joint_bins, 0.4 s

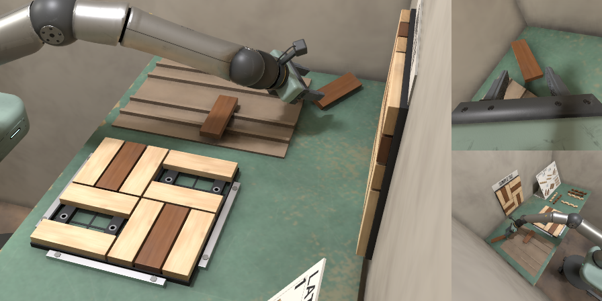R joints -6 59 15 56 -125 -31 -61, 823 308 78, 51 69 -51, 62 -71 -34, 63. Torso joints 405. Camera 954 -769 765, -23 74 -64, 96 29 -1

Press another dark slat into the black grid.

104 168 107 59 119 119 161 146 128
